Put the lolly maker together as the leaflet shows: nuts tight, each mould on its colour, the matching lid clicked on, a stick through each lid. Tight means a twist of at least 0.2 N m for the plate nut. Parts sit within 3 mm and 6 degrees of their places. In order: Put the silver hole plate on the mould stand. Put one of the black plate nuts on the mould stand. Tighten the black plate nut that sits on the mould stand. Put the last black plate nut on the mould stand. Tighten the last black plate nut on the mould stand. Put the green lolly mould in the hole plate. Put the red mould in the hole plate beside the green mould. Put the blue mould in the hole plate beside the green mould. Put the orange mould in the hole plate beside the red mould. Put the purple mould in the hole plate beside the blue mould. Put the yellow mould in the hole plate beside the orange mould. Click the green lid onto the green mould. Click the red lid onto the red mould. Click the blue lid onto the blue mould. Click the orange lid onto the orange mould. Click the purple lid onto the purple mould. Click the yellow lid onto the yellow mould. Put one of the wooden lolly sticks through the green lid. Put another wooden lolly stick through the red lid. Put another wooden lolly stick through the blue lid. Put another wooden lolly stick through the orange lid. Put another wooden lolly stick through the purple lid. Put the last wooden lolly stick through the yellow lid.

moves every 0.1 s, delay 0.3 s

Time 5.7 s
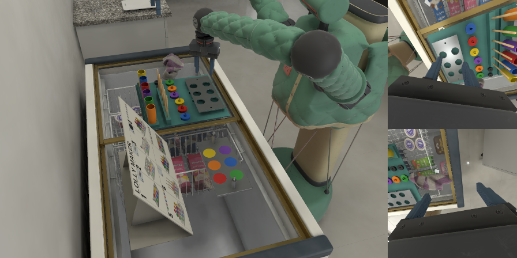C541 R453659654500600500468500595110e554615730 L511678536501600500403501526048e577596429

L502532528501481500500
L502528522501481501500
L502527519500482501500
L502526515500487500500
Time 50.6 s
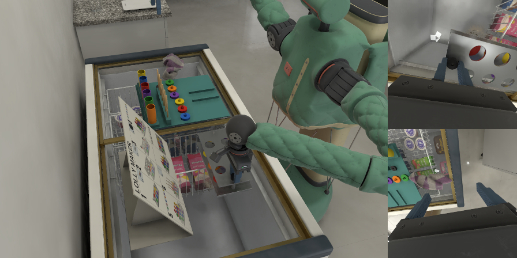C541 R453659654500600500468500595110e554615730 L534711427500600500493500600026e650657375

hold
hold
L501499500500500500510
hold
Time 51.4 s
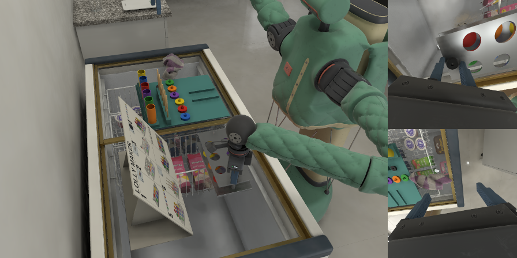C541 R453659653500600500468500595110e554615730 L534711427500600500524500597036e650657375

L501499500500473501500
L501499500500458500500e497496500
L501499500500448500500
L501498500500444500500e495495501
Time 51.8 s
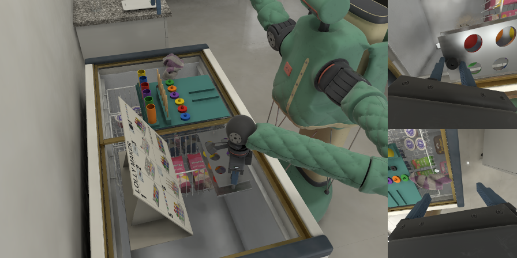C541 R453659653500600500468500595110e554615730 L534711427500600500506500600036e650658375

L501499500501443500500
L501498500500444500500e497496500
L501499500500444500500
L501499500500443500500e495495501
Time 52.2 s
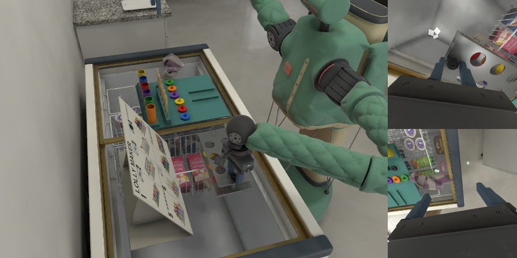C541 R453659653500600500468500595110e554615730 L534711427500600500442500582036e650657376

L501499500500444500500
L501498500500442500500
L501499500500443500500e497497500
L501499500500443500500
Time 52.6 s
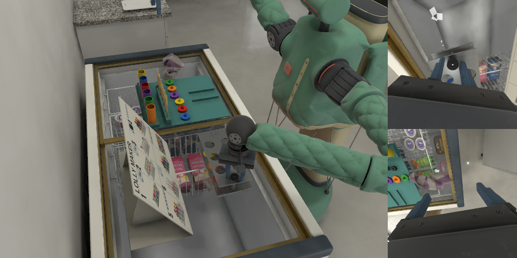C541 R453659653500600500468500595110e554615730 L534711427500600500401500515036e650656376

L501498500500443500500e496495501
L501499500500444500500
L501499500500443500500e496495501
L501499501500442500500
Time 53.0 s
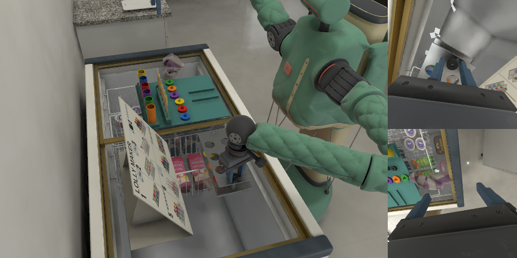C541 R453659653500600500468500595110e554615730 L534711427500600500428501430036e650655376

L501498500500443500500
L501499500499444500500e494495501
L501499500499444500500
L501498501500443500500
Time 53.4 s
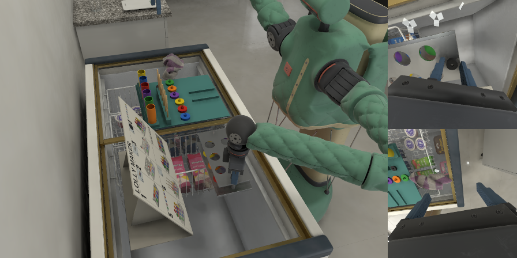C541 R453659654500600500468500595110e554615730 L534711427500600501503501400036e650654376

L501499500500443500500e495495501
L501499500500443500500
L501498500500443500500
L501499500500443500500e495495501
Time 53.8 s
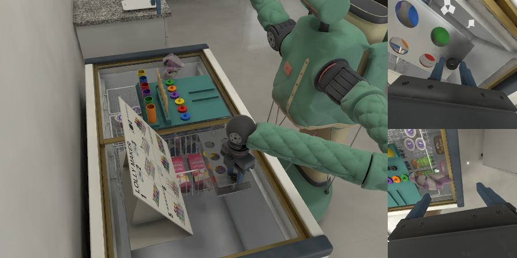C541 R453659654500600500468500595110e554615730 L534711427500600500567500425036e650653376

L501499500500443500500
L501498500500443500500
L501499500500446500500e495495501
L501499500500455500500
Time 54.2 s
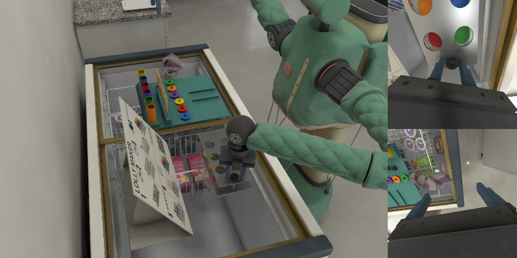C541 R453658653500600500468500595110e554615730 L534711427500600500600500509036e650651377

L501499500500467500500
L501499500500482500500
hold
hold
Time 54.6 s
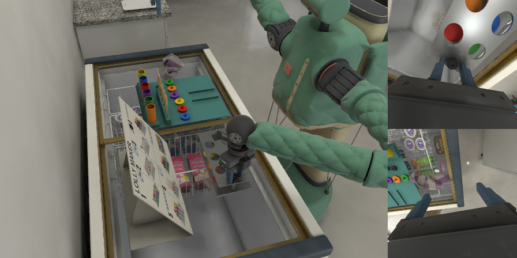C541 R453659654500600500468500595110e554615730 L534711427500600500575500567036e650651377

hold
L501499500500500500464
hold
hold
hold
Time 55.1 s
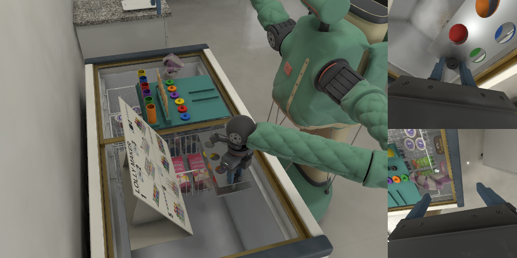C541 R453659653500600500468500595110e554615730 L534711427500600500570500571036e650651377

hold
hold
L501498500500507500500
L501498500500519500500
L501498500500534500500e496498500
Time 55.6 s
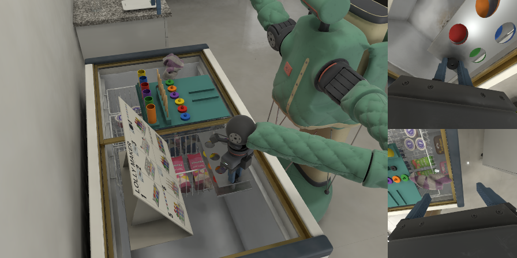C541 R453659653500600500468500595110e554615730 L534711427500600500570500571025e650651377

L501498500500545500500
L501499500500551500500e495500500
L501499500500554500500
L501499500500555500500e495500500
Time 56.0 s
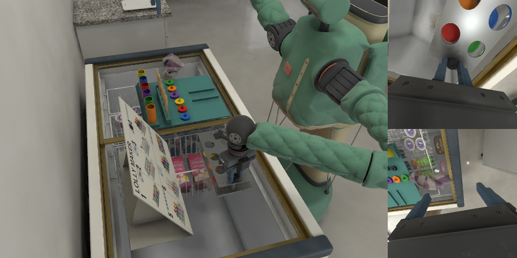C541 R453659653500600500468500595110e554615730 L534711427500600500590500543025e650651377

L502499500500555500500
L502499500500553500500e496500500
L502499500500554500500
L502499500500555500500
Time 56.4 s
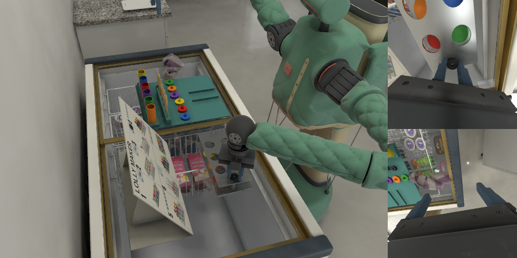C541 R453659654500600500468500595110e554615730 L534711427500600500591500459025e650652376

L502499500500555500500e495500500
L502499500500554500500
L502499500500554500500
L502499500500554500500e495501500
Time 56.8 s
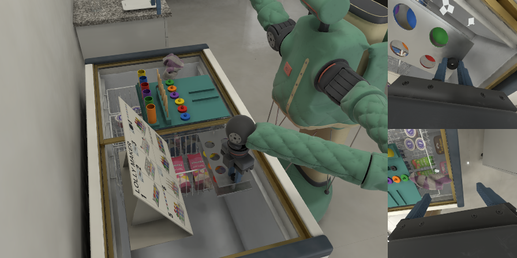C541 R453659654500600500468500595110e554615730 L534711427500600500536500407025e650653376

L502499500500555500500
L502499499500554500500
L502499499500555500500e496501500
L502499499500554500500
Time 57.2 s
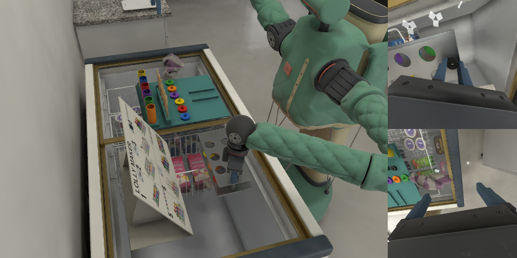C541 R453659654500600500468500595110e554615730 L534711427500600500460500408025e650654376

L502499499500555500500
L502499499500554500500e495500500
L502499499500554500500
L502499499500553500500
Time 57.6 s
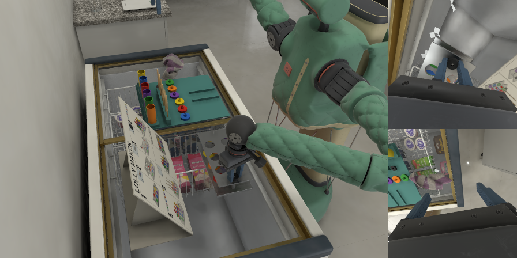C541 R453659654500600500468500595110e554615730 L534711427500600500411500454025e650655376

L502499499500553500500e496500500
L501499499500555500500
L501499499500554500500
L501499499500548500500e495500500
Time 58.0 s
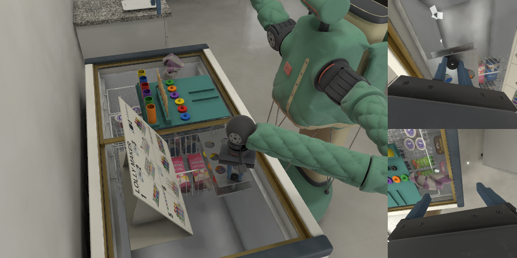C541 R453659654500600500468500595110e554615730 L534711427500600500405500530025e650656376

L501499499500538500500
L501499499500525500500
L501499499500512500500
hold
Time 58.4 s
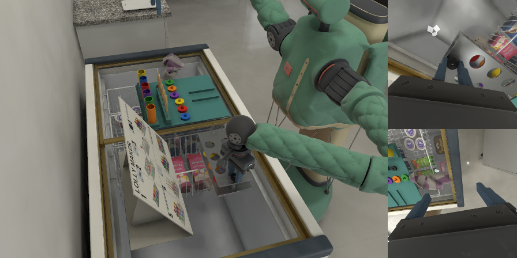C541 R453659653500600500468500595110e554615730 L534711427500600500452500588025e650657376

L502499500
hold
L502499500500501500511
hold
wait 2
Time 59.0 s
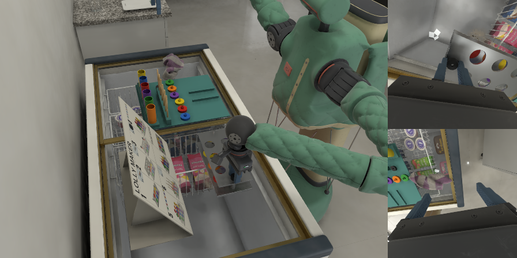C541 R453659654500600500468500595110e554615730 L534711427500600500461500592026e650657376

L501495500
L501489500
L499480503500497501500
L496472510500492501500e487485503
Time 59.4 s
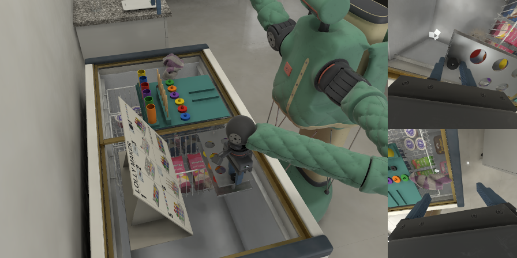C541 R453659653500600500468500595110e554615730 L534711427500600501462500592037e650657376

L491469519500487500500
L486471527499483500500
L482478535500481500500
L478481543500482500500e456472510
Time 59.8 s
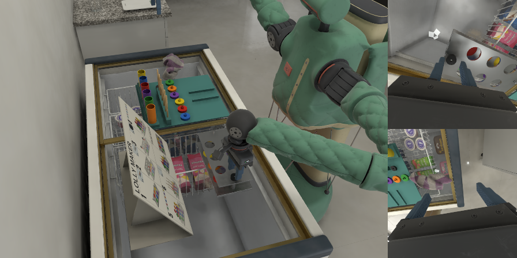C541 R453658653500600500468500595110e554615730 L533703429499600500455499589037e647652376

L475483548500483500500e450468514
L474483551500485500500e448468517
L475485551501487500500e448472519
L475485552501488500500e448473522
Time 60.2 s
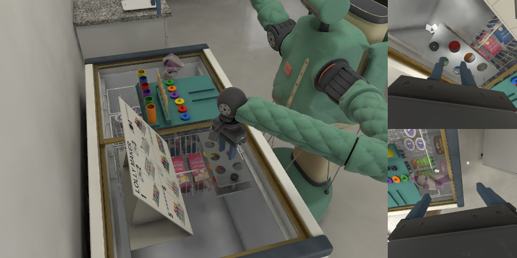C541 R453659654500600500468500595110e554615730 L526695442500600500436500577037e635645379

L474486551501489501500e448474525
L474487551500490501500e448476527
L474487551500491500500e449477529
L474487551500491500500e449479532
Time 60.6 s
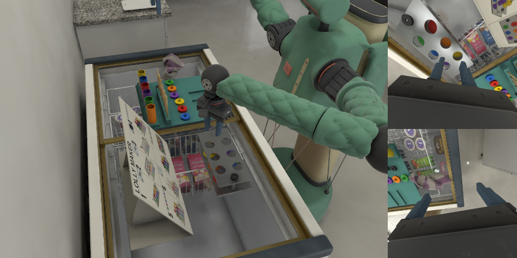C541 R453659654500600500468500595110e554615730 L514688466500600500421500561037e611629389

L474487551501490500500e451481534
L474487550501490501500e454482536
L474488551501491501500e454483539
L474489550500491501500e455485540
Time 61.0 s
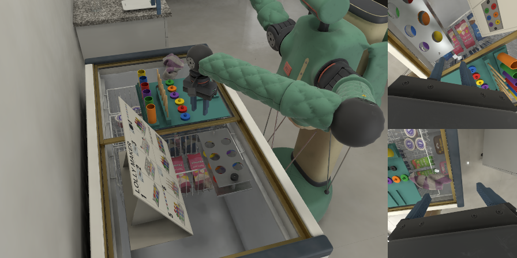C541 R453659654500600500468500595110e554615730 L504684485501600499414501551037e596621399

L474489550500491501500e457486542
L475490550500491501500e458488544
L475490551501491500500e460490545
L474491551501490500500e460492547
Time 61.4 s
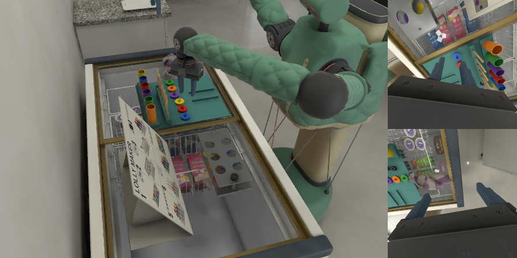C541 R453659654500600500468500595110e554615730 L491679509500600500407500537037e575611419

L473493551500490501500e462494549
L474494552500489501500e463495552
L474497551500488501500e465498552
L474500551501487501500e466501553
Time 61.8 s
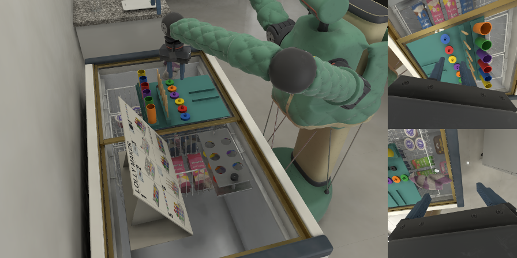C541 R453659654500600500468500595110e554615730 L480675531501600500403501524037e560606438

L475507550501485501500e467505553
L476516547500484500500e468509552
L479529539500485500500e470514546
L484541530500487501500
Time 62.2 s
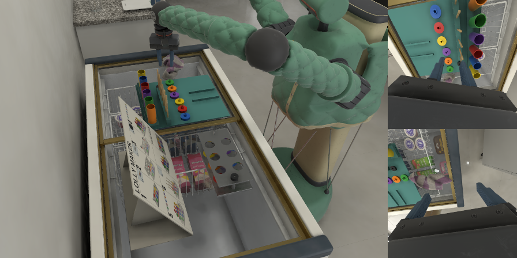C541 R453659654500600500468500595110e554615730 L469675553500600500400500506037e548604459

L490550520500491501500
L494554514501495501500
L496552509
L498543506500499501500e483524513
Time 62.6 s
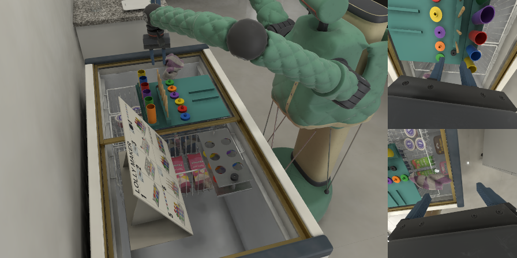C541 R453659654500600500468500595110e554615730 L460689569501600500401501485037e538610473

L499532504e487518512
L501518502e491514508
L501509499e493512504
Le494509504
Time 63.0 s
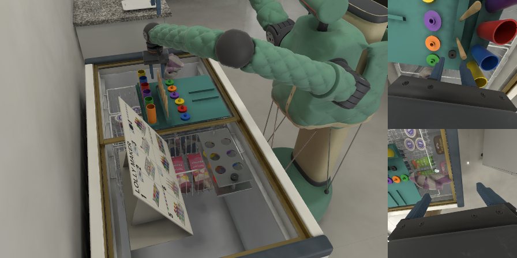C541 R453659654500600500468500595110e554615730 L458710573500600500402500482037e533618477

hold
hold
hold
L501506499
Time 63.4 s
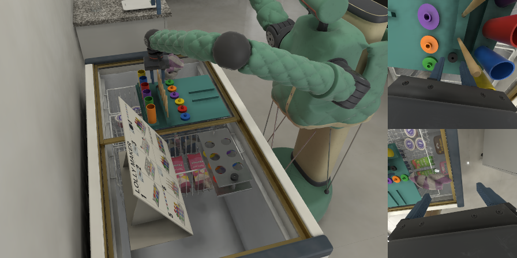C541 R453659654500600500468500595110e554615730 L458714573500600500402500482037e532619477

L501513499
L501515499
L501511499
L502506499
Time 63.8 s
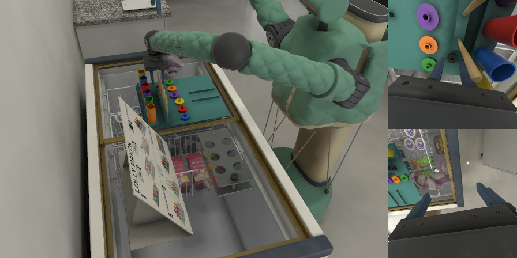C541 R453659654500600500468500595110e554615730 L458717573500600500402500482037e531621477

hold
hold
hold
L501499499500500500463
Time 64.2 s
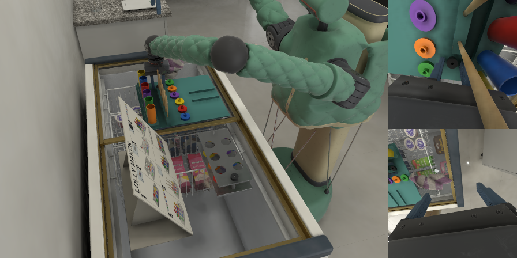C541 R453659654500600500468500595110e554615730 L458720573500600500402500482037e530622477

hold
hold
L501498500
L501497500
L501492500
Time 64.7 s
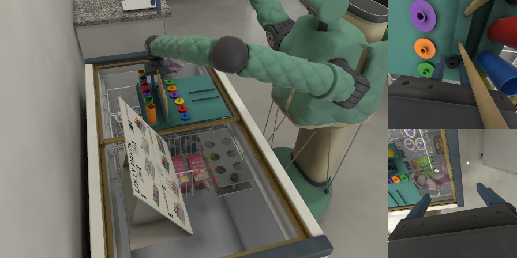C541 R453659654500600500468500595110e554615730 L458721573500600500402500482026e530623477

L502484499
L502471499501499500500
L502459498501498500500e506487503
L503449496500494500500
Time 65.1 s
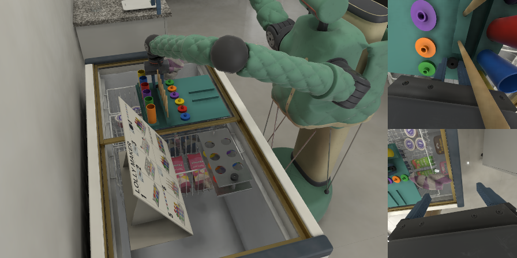C541 R453659654500600500468500595110e554615730 L458718573500600500402500482026e531621477

L505446495500490500500
L506448492500486500500
L508456489500483500500e512479501
L510465485500481500500e514479499
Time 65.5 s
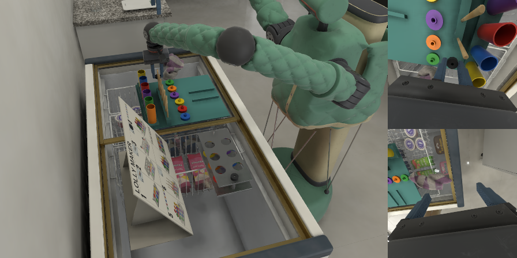C541 R453659654500600500468500595110e554615730 L459702572500600500403500476026e535615476

L513472483500481500500
L516480479500481499500
L518484475500481500500
L522492469500480500500
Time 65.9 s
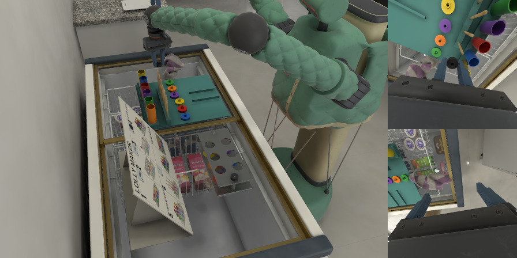C541 R453659654500600500468500595110e554615730 L462685567500600500412500453026e543603473

L525496465500481500500
L528500460500481499500e522488476
L531503456500481499500
L533505455500481500500
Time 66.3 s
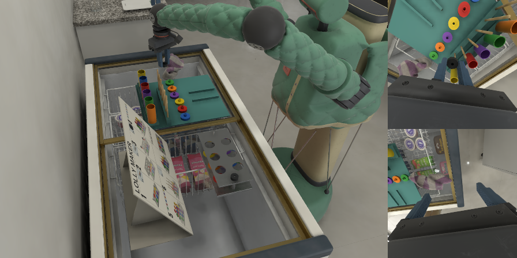C541 R453659654500600500468500595110e554615730 L469681556500600500428500430026e552596465

L533507454500481500500
L532507454499482499500e528493474
L532507454499483499500e529493475
L533507455500483500500e530495474
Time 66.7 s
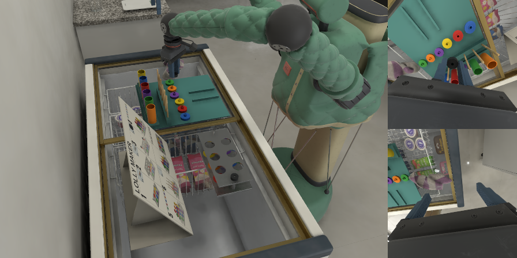C541 R453659654500600500468500595110e554615730 L483683536499600501453500412026e568589448

L533507454500482500500e532497473
L533508454500482500500e528508467
L532508454500481499500e526519458
L532510454500482499500e525530451
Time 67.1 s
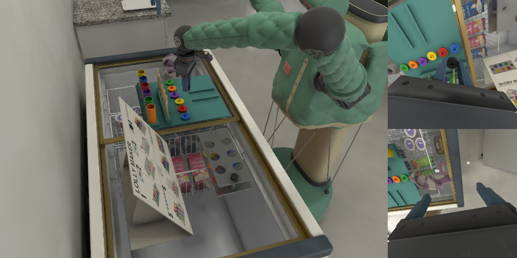C541 R453659654500600500468500595110e554615730 L496687517500600501477500403026e584585436

L531511455499484500500e525537450
L531514455499489500500e526540452
L529517459500494500500e525541456
L524521468e516540465
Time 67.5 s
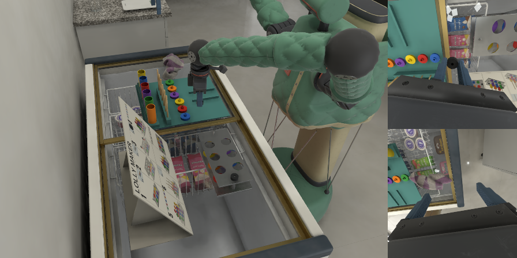C541 R453659654500600500468500595110e554615730 L507691500500600501500501400026e594591421

L517523478e508531476
L509518488
L504511495
L502505499
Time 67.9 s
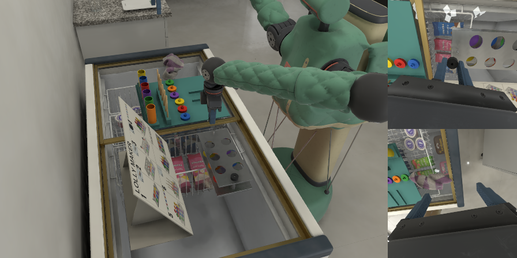C541 R453658654500600500468500595110e554615730 L518700484500600501508501400026e607610400

hold
hold
hold
hold
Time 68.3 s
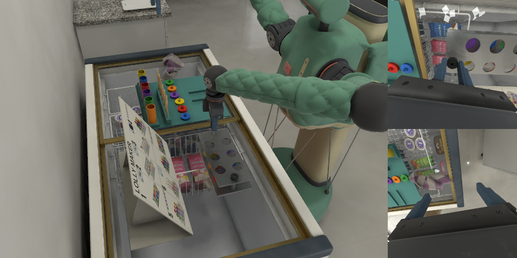C541 R453659654500600500468500595110e554615730 L519703483500600500508500400026e607612399

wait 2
L502504499e493508499
L502509499e491514496
L502512498e490518494
L501511499500500500500e490517495
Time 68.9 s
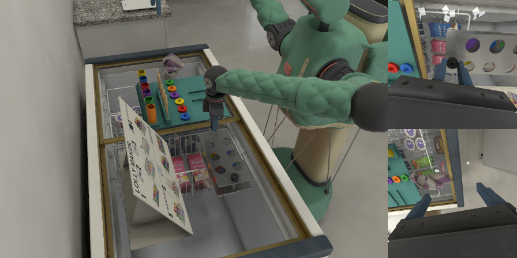C541 R453659654500600500468500595110e554615730 L519703483500600500508500400026e607612399

L501509500e491512497
L502508499
L501504499
hold
